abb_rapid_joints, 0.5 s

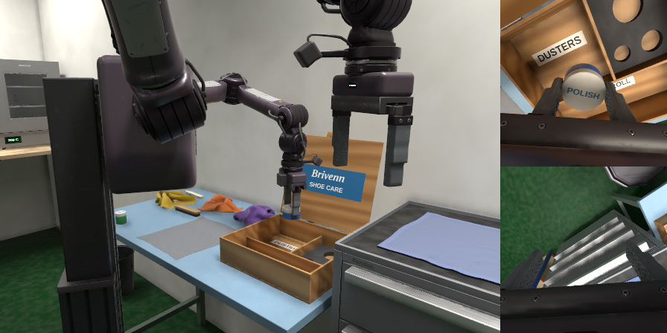R joints 22 140 -13 120 -77 47 110, 310 -440 421, 0 0 -100, 0 100 0, 110. L joints 98 34 -110 104 -73 3 159, 454 129 161, 0 0 -100, 0 -100 0, 53. Torso joints 796. Base. Camera 29 -846 523, 28 94 -21, 96 -29 0
T_ROB_R: MoveAbsJ [21.6,139.7,-13.0,119.6,-76.6,46.7,109.7], vmax, fine, tool0;
T_ROB_R: g_MoveTo 110.0;
T_ROB_L: MoveAbsJ [98.4,34.0,-110.3,104.2,-73.0,2.9,159.1], vmax, fine, tool0;
T_ROB_L: g_MoveTo 53.2;
Set_torso [796.2];
Set_base [0.0,0.0,0.0];

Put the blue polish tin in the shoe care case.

T_ROB_R: MoveAbsJ [21.5,139.7,-13.0,119.6,-76.5,46.7,109.8], vmax, fine, tool0;
T_ROB_L: MoveAbsJ [97.1,28.9,-109.7,96.9,-72.9,4.2,158.7], vmax, fine, tool0;
T_ROB_L: g_MoveTo 40.0;
Set_base [-0.1,0.2,0.0];
